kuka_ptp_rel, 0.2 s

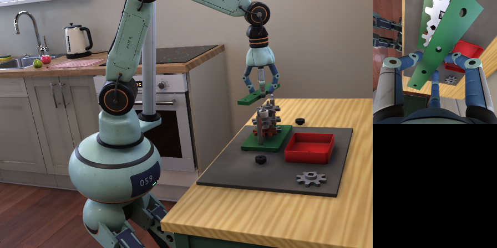R joints -36 10 100 -7 62 39, 366 258 207, 0 0 -100, 100 0 0, 46, tips 0 -36 147, 24 15 145, -24 15 145. Torso joints 161. Base. Camera 1054 -973 587, -61 73 -31, 79 60 -12

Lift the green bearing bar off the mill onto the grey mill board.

PTP_REL {A1 6.01, A2 -2.62, A3 3.05, A4 1.19, A5 -1.28, A6 5.10}
GRIP(31.2)
SET_middle({middle_x -1.3, middle_y -0.7, middle_z 0.3})
